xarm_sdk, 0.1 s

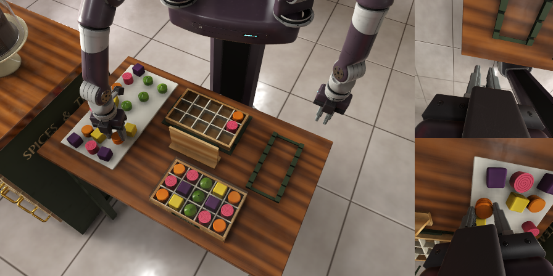R 493 -301 70, 0 0 -100, 10 -100 0, 38. L 292 353 113, 1 0 -100, -26 -97 0, 16. Base. Camera 952 122 939, -51 -12 -85, -24 97 0
right.set_servo_cartesian([492.6, -300.8, 69.8, 180.0, 0.0, 5.5])
right.set_gripper_position(343)
left.set_servo_cartesian([291.9, 353.2, 112.7, -179.8, -0.3, -14.9])
left.set_gripper_position(147)
base.move(0.0, 0.0, 0.0)

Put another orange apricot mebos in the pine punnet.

right.set_servo_cartesian([473.2, -285.1, 95.0, 180.0, 0.0, 5.5])
right.set_gripper_position(317)
left.set_servo_cartesian([291.5, 353.4, 112.7, -179.8, -0.3, -14.9])
base.move(-0.1, 0.0, 0.0)
